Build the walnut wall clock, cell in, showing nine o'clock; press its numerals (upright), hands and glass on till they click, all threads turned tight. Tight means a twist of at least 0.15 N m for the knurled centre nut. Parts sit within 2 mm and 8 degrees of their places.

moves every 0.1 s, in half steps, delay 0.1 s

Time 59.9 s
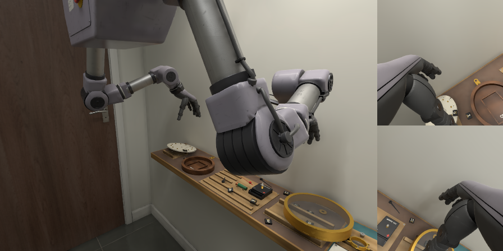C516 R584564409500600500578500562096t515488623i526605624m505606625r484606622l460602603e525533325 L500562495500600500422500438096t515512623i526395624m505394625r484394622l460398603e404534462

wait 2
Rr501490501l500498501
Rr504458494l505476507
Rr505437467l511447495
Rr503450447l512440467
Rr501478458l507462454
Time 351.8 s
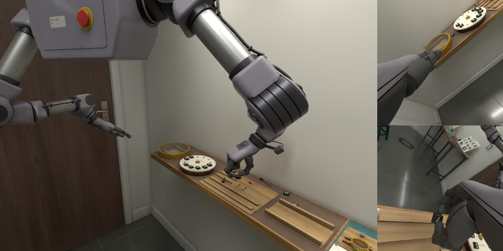C516 R540600421492599511402494483006t515531608i522558609m505544563r488542556l472540551e541525353 L405594481500600500417500445029t556396575i530357596m505347602r480355597l456377585e358534394

R465488528500494500500
R483494514
hold
hold
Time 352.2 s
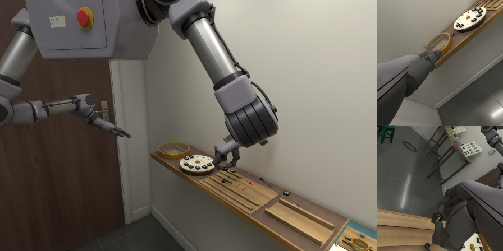C516 R532597428491599511403494477006t515531608i522558609m505544563r488542556l472540551e533533358 L405594481500600500417500445029t556396575i530357596m505347602r480355597l456377585e358534394

hold
B501502500
B505508500
B511519500
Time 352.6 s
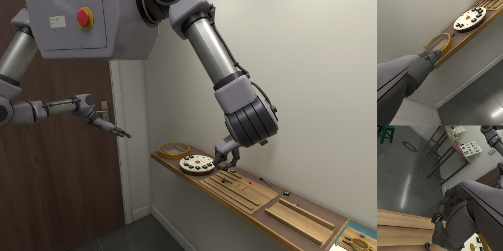C516 R532597428491599511403494477006t515531608i522558609m505544563r488542556l472540551e532533359 L405594481500600500417500445029t556396575i530357596m505347602r480355597l456377585e357534395

B518531500
B525542500
B529549500
B532555500
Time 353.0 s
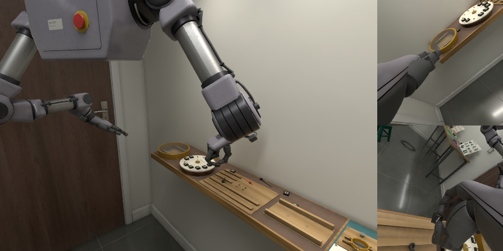C516 R523597440491599511403493478006t515531608i522558609m505544563r488542556l472540551e521533374 L395594493500600500417500445029t556396575i530357596m505347602r480355597l456377585e346534409

B533556500
B533556500
B531553500
B528548500
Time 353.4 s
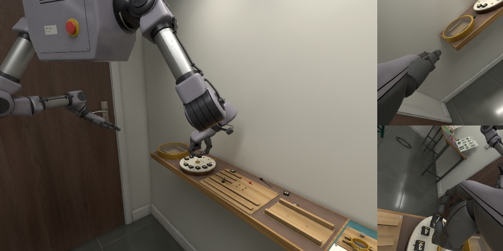C516 R508597459491599511403493478006t515531608i522558609m505544563r488542556l472540551e509533390 L380594512500600500417500445029t556396575i530357596m505347602r480355597l456377585e334534425

B523539500
B517528500
B510517500
hold
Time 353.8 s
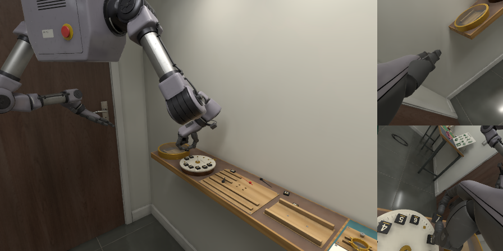C516 R495597476491599511403493477006t515531608i522558609m505544563r488542556l472540551e495533407 L367593529500600500417500445029t556396575i530357596m505347602r480355597l456377585e320534442

hold
hold
hold
hold
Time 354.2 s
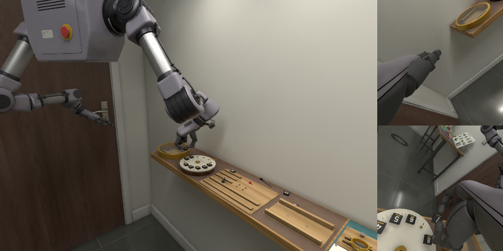C516 R495597476491599511403494477006t515531608i522558609m505544563r488542556l472540551e495533407 L367594529500600500417500445029t556396575i530357596m505347602r480355597l456377585e320534442

hold
R500516500t501508496i499494498m500501500r500501500
R496534501
R494548502
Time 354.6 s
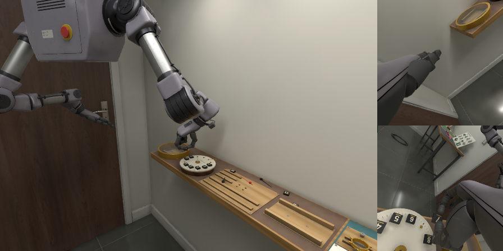C516 R495600476491599511403493478006t515531608i522558610m505545563r488543556l472540551e493535408 L367594529500600500417500445029t556396575i530357596m505347602r480355597l456377585e320534442

R494554502
R496550501
R496538501
R500520500
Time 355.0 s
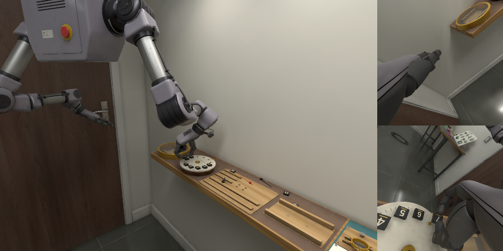C516 R493610476490599511403493477006t515531608i522558610m505545563r488543556l472540551e486540413 L367594529500600500417500445029t556396575i530357596m505347602r480355597l456377585e320534442

hold
hold
hold
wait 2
R502498499
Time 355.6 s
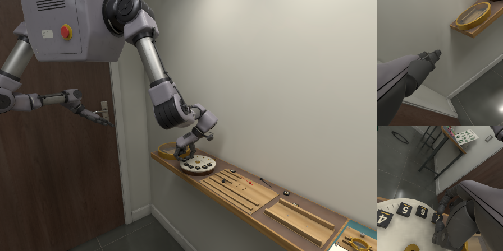C516 R493611476491599511403493477005t515531608i522558610m505545563r488543556l472540551e486540413 L367594529500600500417500445029t556396575i530357596m505347602r480355597l456377585e320534442

hold
hold
hold
R498502501489494491500t502506498i499493496
R499502503478488484500
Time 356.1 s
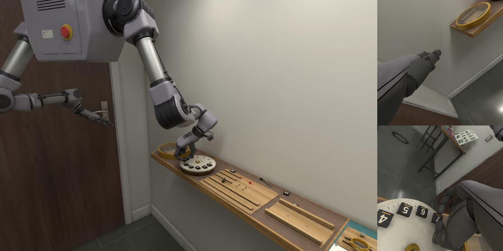C516 R494611476491599511403493477005t515531608i522558610m505545563r488543556l472540551e486540413 L367594529500600500417500445029t556396575i530357596m505347602r480355597l456377585e320534442

R494500508475486481500
R497500505475488483500
R499500503484492489500
hold
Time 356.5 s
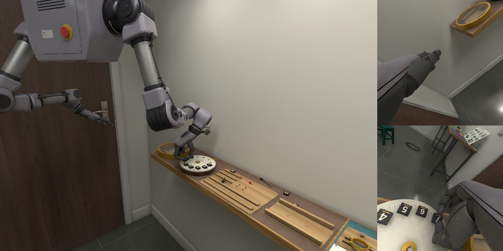C516 R494612476502600495405501470006t515531608i522558610m505545563r488543556l472540551e477545423 L367594529500600500417500445029t556396575i530357596m505347602r480355597l456377585e320534442

hold
hold
hold
R500502500503500495500
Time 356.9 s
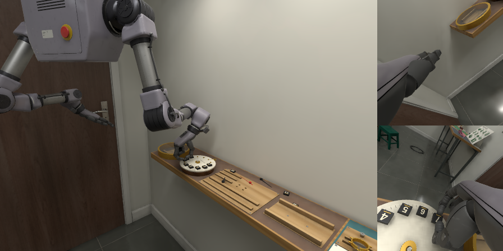C516 R494611476505600492405502468006t515531608i522558610m505545563r488543556l472540551e475546425 L367594529500600500417500445029t556396575i530357596m505347602r480355597l456377585e320534442

R499502498504500492500
R497504499504498492500
R498504501504498494500
R498504501
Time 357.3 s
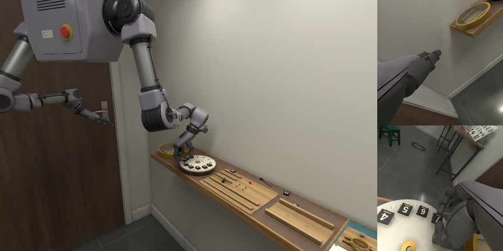C516 R494612476509599494406506468006t515531608i522558610m505545563r488543556l472540551e473546424 L367594529500600500417500445029t556396575i530357596m505347602r480355597l456377585e320534442

R499506498
R500508500
R501508502
R500506500
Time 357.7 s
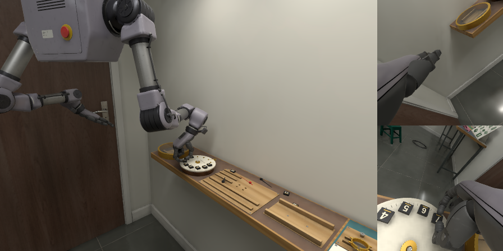C516 R494613477510599495406508468006t515531608i522558610m505545563r488543556l472540551e472547424 L367594529500600500417500445029t556396575i530357596m505347602r480355597l456377585e320534442

R500506500
hold
R500500500
hold
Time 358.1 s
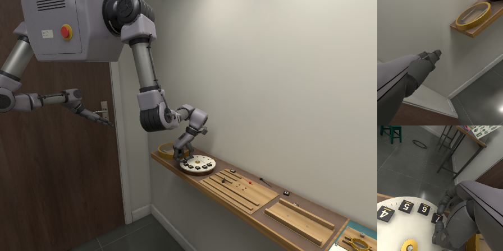C516 R494614477510599495406508467006t515531608i522558610m505545563r488543556l472540551e472547424 L367594529500600500417500445029t556396575i530357596m505347602r480355597l456377585e320533442

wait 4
Rt502506498i499494497
Rt501503499i500498499
Rt500499500i500501500
hold
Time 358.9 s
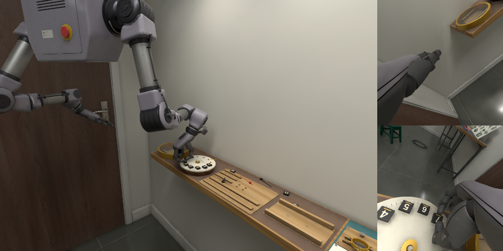C516 R494614477510599495406508468006t515531608i522558610m505545563r488543556l472540551e472547424 L367594529500600500417500445029t556396575i530357596m505347602r480355597l456377585e320534442

Rt500498500i500501500
Ri500502500
Rt500497500i500503500m500500501
Rt500495500i501507500m500499505r500498504l500499504
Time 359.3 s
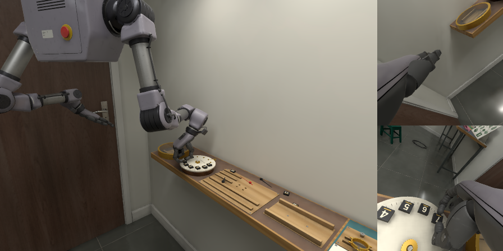C516 R494614476510599495406508468009t515529608i522560610m505545563r488543556l472540551e472547424 L367594529500600500417500445029t556396575i530357596m505347602r480355597l456377585e320534442

Rt501494500i501508500m500500506r500497507
Rt501497500m500500506l500499505
Rm500500505r500499505l500499504
Rt500501500m500499505r500500504l500499504
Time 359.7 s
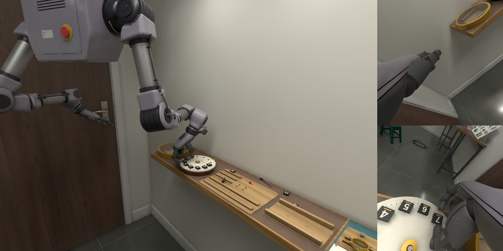C516 R494614476510599495406508468018t516524608i523568610m505545569r489540563l473539556e472547424 L367594529500600500417500445029t556396575i530357596m505347602r480355597l456377585e320534442

hold
R500492500m500499502
R499480498
R511468490497506497500
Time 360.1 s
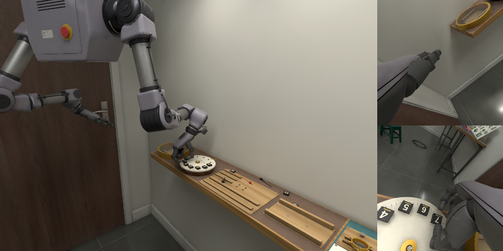C516 R494612477510599496406508468016t516525608i523568610m505544574r489540566l473538559e472546423 L367594529500600500417500445029t556396575i530357596m505347602r480355597l456377585e320534442

R527460479494512494500
R545466464485530486500
R558480452475550476500
R560492445471564469500
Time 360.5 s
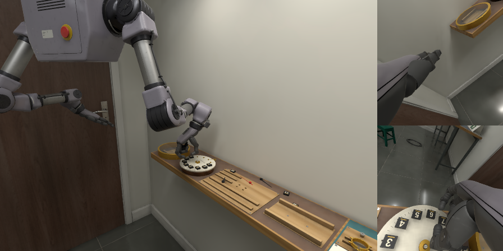C516 R501606471516598486403513482016t516525608i523568610m505543574r489540566l473538559e479543417 L367594529500600500417500445029t556396575i530357596m505347602r480355597l456377585e320533442

R555498444472568465500
R550502448474570464500
R545504452476570464500
R544502454478570465500
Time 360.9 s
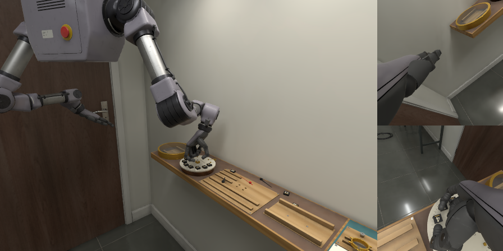C516 R512605459525586456411538524016t516525608i523568610m505543574r489540566l473538559e489537408 L367594529500600500417500445029t556396575i530357596m505347602r480355597l456377585e320533442

R540502455480570464500
R541502457482572464500
R539504460484572463500
R539502460488572462500
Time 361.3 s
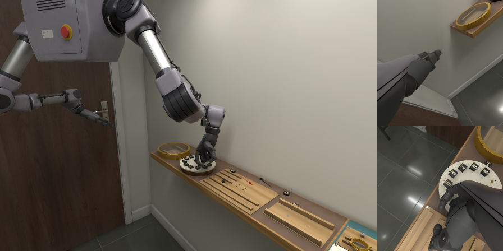C516 R522605447515571432451565558016t516525608i523568610m505543574r489540566l473538559e496529400 L367594529500600500417500445029t556396575i530357596m505347602r480355597l456377585e320533442

R540502462489572461500
R543500463493572460500
R543500465497572459500
R546500466500570460500
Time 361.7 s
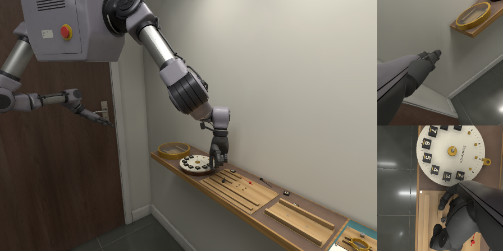C516 R529605440498566425498575566016t516525608i523568610m505543574r489540566l473538559e500523395 L367594529500600500417500445029t556396575i530357596m505347602r480355597l456377585e320533442

R548500467504572461500
R553498468507574458500
R555496467510570459500
R557498469514568460500
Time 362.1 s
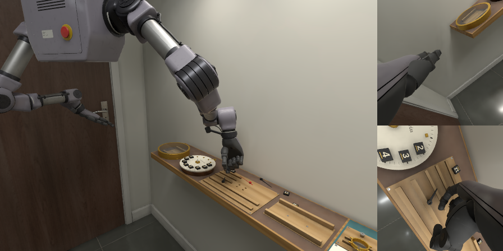C516 R540605433479573435557564552016t516525608i523568610m505543574r489540566l473538559e507511389 L367594529500600500417500445029t556396575i530357596m505347602r480355597l456377585e320533442

R561498469518570458500
R566496470522568459500
R567496472527566460500
R572496470531566460500
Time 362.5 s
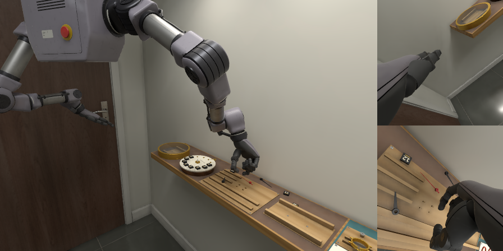C516 R554605428476588459591536523016t516525608i523568610m505543574r489540566l473538559e512501386 L367594529500600500417500445029t556396575i530357596m505347602r480355597l456377585e320533442

R572498470536566461500
R578498468540566462500
R579500466543564465500
R586506466548560467500
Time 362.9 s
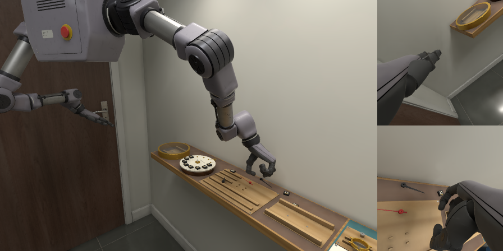C516 R568605424487599489599512489016t516525608i523568610m505543574r489540566l473538559e513497385 L367594529500600500417500445029t556396575i530357596m505347602r480355597l456377585e320533442

R590514466551558469500
R585534478548552474500
R572552493542544480500
R549556507530530488500
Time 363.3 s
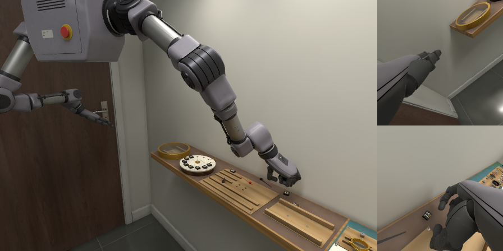C516 R589611419511596527587504452016t516525608i523568610m505543574r489540566l473538559e506512389 L367594529500600500417500445029t556396575i530357596m505347602r480355597l456377585e320534442

R530550513516516492500
R514532512
hold
R501502502
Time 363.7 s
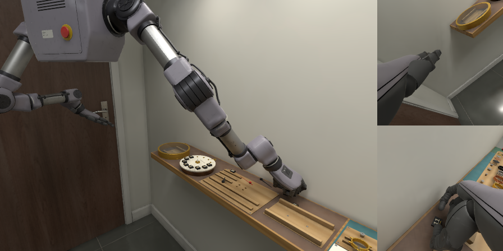C516 R593618422515593533584505446016t516525608i523568610m505543574r489540566l473538559e503522398 L367594529500600500417500445029t556396575i530357596m505347602r480355597l456377585e320534442

hold
hold
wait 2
R499500503
hold
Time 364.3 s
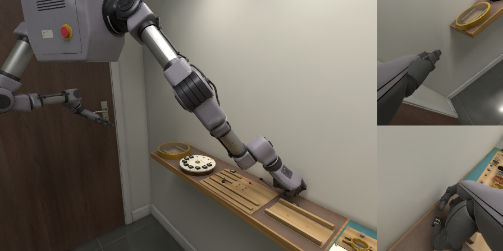C516 R593617422516593533584505446016t516525608i523568610m505543574r489540566l473538559e503522398 L367594529500600500417500445029t556396575i530357596m505347602r480355597l456377585e320534442

hold
hold
R499502498502502499500
R500504500
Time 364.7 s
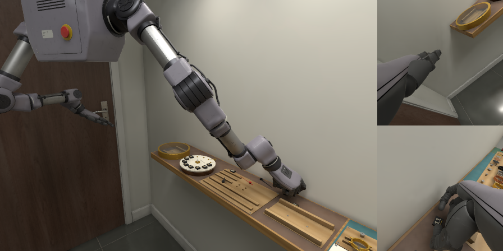C516 R593618422516593533584505446016t516525608i523568610m505543574r489540566l473538559e503522398 L367594529500600500417500445029t556396575i530357596m505347602r480355597l456377585e320534442

R500506500502502499500
R501508502
R500510500
R500512500
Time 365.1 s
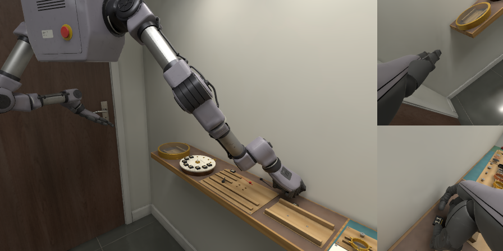C516 R593619422516593534583505445016t516525608i523568610m505543574r489540566l473538559e502524400 L367594529500600500417500445029t556396575i530357596m505347602r480355597l456377585e320534442

R500512500
R500512500
R500510500
R500506500
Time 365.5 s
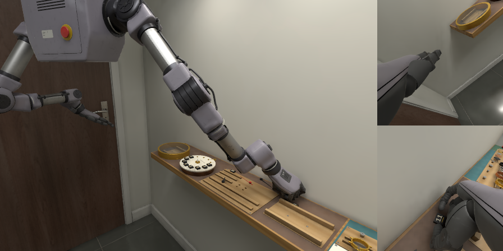C516 R593621422516593534583505445016t516525608i523568610m505543574r489540566l473538559e502526402 L367594529500600500417500445029t556396575i530357596m505347602r480355597l456377585e320534442

R500504500
hold
hold
hold
Rt500501500i500498500
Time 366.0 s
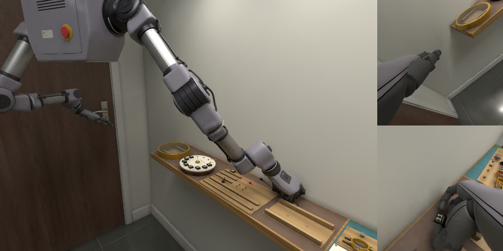C516 R593622422516593534583505445016t516525608i523568610m505543574r489540566l473538559e502527403 L367594529500600500417500445029t556396575i530357596m505347602r480355597l456377585e320534442

Rt500504500i500495500
hold
Ri500495500
Rt500502500i500495500
Ri500495500
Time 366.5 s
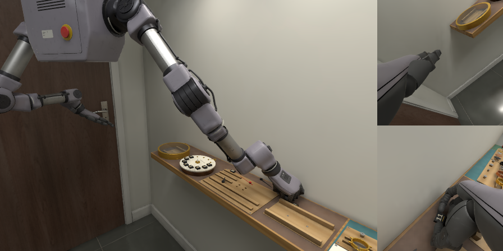C516 R593622422516593534583505445010t516528608i522563610m505543574r489540566l473538559e502527403 L367594529500600500417500445029t556396575i530357596m505347602r480355597l456377585e320534442

Rt500498500i500499500
Rt500501499i500498498m500500499r500500499
Rt501505498i500496497m500500497r500500497l500500498
Rt501507498i500494497
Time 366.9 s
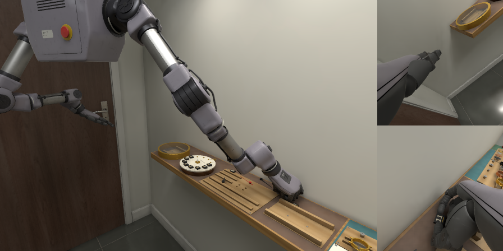C516 R593622422516593534583505445009t516528608i522560609m505543573r489540565l473538559e502526403 L367594529500600500417500445029t556396575i530357596m505347602r480355597l456377585e320534442

Rm500500497r500500497l500500497
Rt500507498i499493497m500500497r500500497
Rm500500497l500500498
Rt501507498m500500497r500500497l500500498
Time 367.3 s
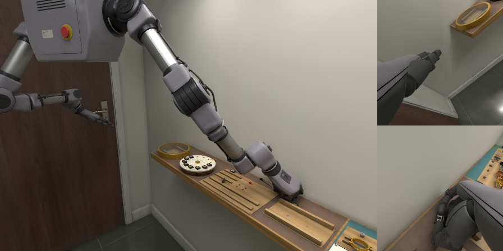C516 R593622422516593534583505445007t515530608i522559609m505544569r489540561l473538556e502526403 L367594529500600500417500445029t556396575i530357596m505347602r480355597l456377585e320534442

Rm500500497l500500498
R500498500m500500497r500501497l500501498
R500488500
R497476499m500501497r500501498l500501498
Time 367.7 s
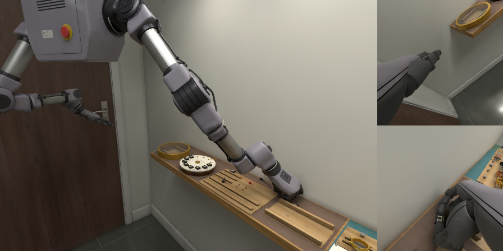C516 R593622422516593534583505445006t515530608i522559609m505544565r488541558l473539553e502526402 L367594529500600500417500445029t556396575i530357596m505347602r480355597l456377585e320534442

R489458491
R472444492500504500500
R447440511500508500500t502508497i499492497r500501499l500501499
R425444539500512500500
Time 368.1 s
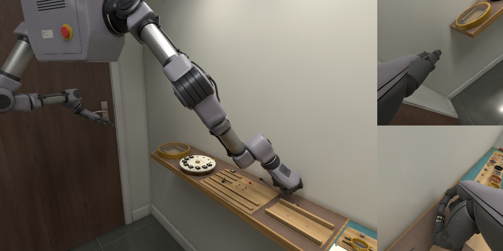C516 R590614421517593533583505444007t515530608i522559609m505545563r488542557l472539552e503517392 L367594529500600500417500445029t556396575i530357596m505347602r480355597l456377585e320534442

R412464567500518500500
R407484583500522500500
R410498591501524502500
R409500595503524501500
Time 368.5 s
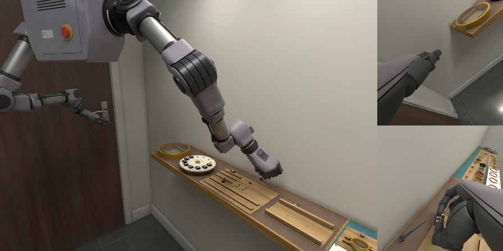C516 R571606434522593530574504433007t515530608i522559610m505545563r488543556l472540551e499515386 L367594529500600500417500445029t556396575i530357596m505347602r480355597l456377585e320534442

R413500594500526500500
R412502592500528500500
R411502594500528500500
R413502594500526500500
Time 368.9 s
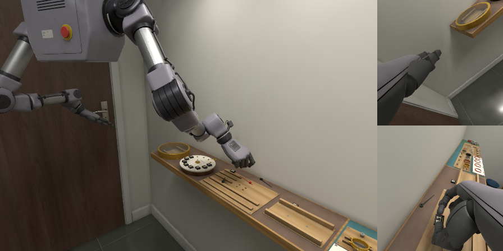C516 R552605453528593526560505420007t515530608i522559610m505545563r488543556l472540551e481535398 L367594529500600500417500445029t556396575i530357596m505347602r480355597l456377585e321534442

R413502594501526502500
R414502591501524502500
R414502589500522500500
R417506586502520499500
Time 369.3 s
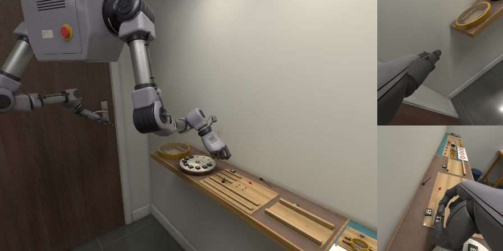C516 R536606470531593521546505411007t515530608i522559610m505545563r488543556l472540551e467545415 L367594529500600500417500445029t556396575i530357596m505347602r480355597l456377585e321534442

R425512579502516499500
R442520561500510500500
R464528537500506500500
R483530518
